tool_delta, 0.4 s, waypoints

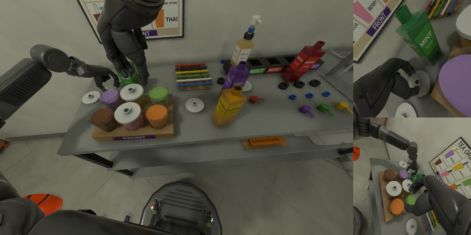R -95 156 216, 0 100 0, -76 0 65, 37, tips 15 21 125, 24 73 125, 7 73 126, -10 40 66, -21 40 59. L -326 383 434, 0 100 0, -50 0 -87, 37, tips 15 -20 124, 24 -73 125, 7 -73 125, -10 -40 66, -22 -39 59. Base. Head 10 45. Camera 426, -3 83 55, 100 3 0

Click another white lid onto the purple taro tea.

R500500500500500500501t500500500i500500500m500500500r500500500l500500499 L499501520500500500501t500500500i500499500m500499500r500500500l500500500 B500500500 E500500
